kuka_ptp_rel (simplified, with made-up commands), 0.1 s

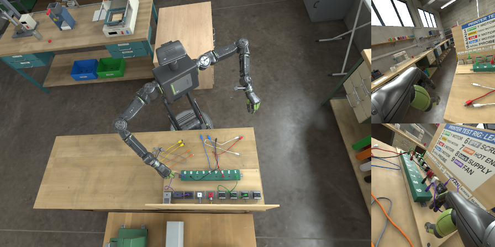R joints 85 72 -115 88 121 -11 -28, 539 -385 49, 20 17 -96, 93 29 25, 35, tips 15 22 124, 24 72 125, 6 72 125, -10 41 64, -22 39 59. L joints 59 88 -70 122 36 -27 77, 497 324 201, 42 -33 -85, -91 -12 -41, 9, tips 15 -30 124, 15 -64 126, 7 -43 74, -10 -40 66, -21 -39 59. Torso joints 465. Base. Camera 966 -262 1492, -45 10 -89, 49 86 -15

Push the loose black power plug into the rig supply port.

R: PTP_REL {A1 1.73, A2 0.48, A3 -1.05, A4 0.66, A5 -1.33, A6 -0.53, A7 1.61}
R: GRIP(34.8)
L: PTP_REL {A1 -0.26, A2 -4.34, A3 0.32, A4 2.59, A5 -3.23, A6 -9.88, A7 3.96}
L: GRIP(9.6)
